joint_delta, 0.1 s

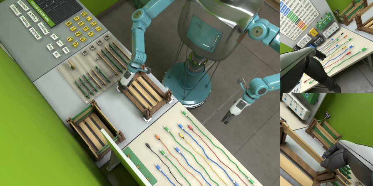R joints 59 24 -57 77 26 -71 51, 624 -167 136, 5 1 -100, 99 -10 4, 1, tips 15 38 125, 24 55 125, 6 54 126. L joints 34 92 -40 127 60 -53 47, 407 389 219, 0 0 -100, -100 0 0, 96, tips 15 12 123, 21 -106 124, 4 -106 125. Torso joints 411. Base. Camera 1031 268 1476, -29 -24 -92, -64 77 0

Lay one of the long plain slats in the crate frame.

R495501504496505510499499t501516494i498492497m499492496
